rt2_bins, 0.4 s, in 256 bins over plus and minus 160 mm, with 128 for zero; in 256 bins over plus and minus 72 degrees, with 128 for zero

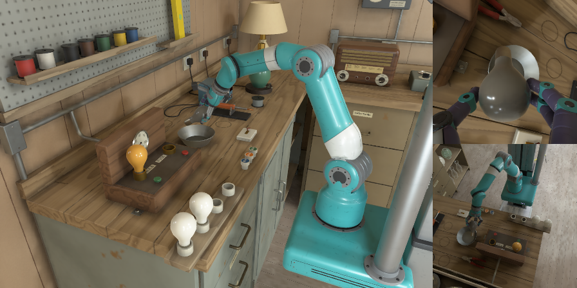R 561 -153 1034, 54 -13 -83, 37 -85 38, 51, tips 0 -35 122, 10 31 123, -10 31 123. Camera 89 834 1500, 35 -81 -47, -92 -39 0

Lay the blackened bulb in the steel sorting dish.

0 155 94 96 160 126 71 166 128 128 128 128 128 128 128 128 128
